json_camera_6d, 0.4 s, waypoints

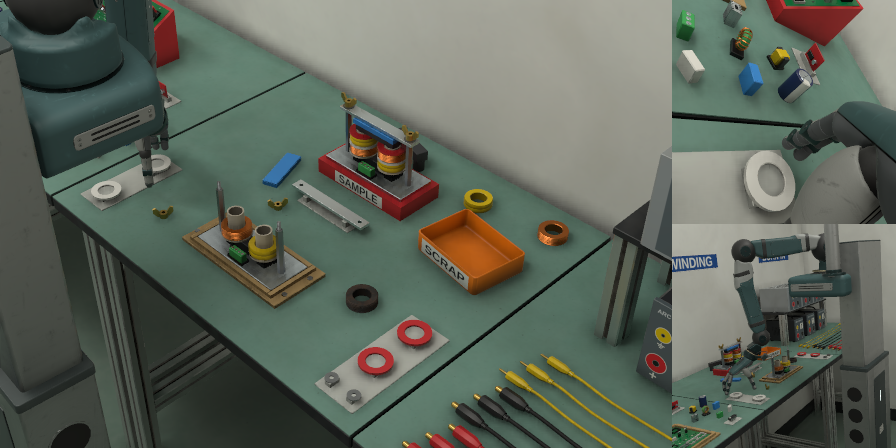R -334 -115 1915, 1 78 62, 4 -62 78, 96, tips 15 -12 123, 23 106 124, 7 106 125. Base. Camera 1136, -1 -78 -62
{"arm": {"position": [-0.334, -0.115, 1.915], "rotation": [-0.999, -0.017, 0.032, 0.036, -0.623, 0.782], "gripper": 0.096, "thumb": [0.015, -0.012, 0.123], "index": [0.023, 0.106, 0.124], "middle": [0.007, 0.106, 0.125]}, "base": [0.000, 0.000, 0.000]}

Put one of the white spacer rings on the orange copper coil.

{"arm": {"position": [-0.336, -0.133, 1.923], "rotation": [-1.000, -0.012, 0.025, 0.027, -0.634, 0.773], "gripper": 0.066, "thumb": [0.015, 0.006, 0.125], "index": [0.024, 0.087, 0.125], "middle": [0.006, 0.088, 0.125]}, "base": [0.000, 0.000, 0.000]}
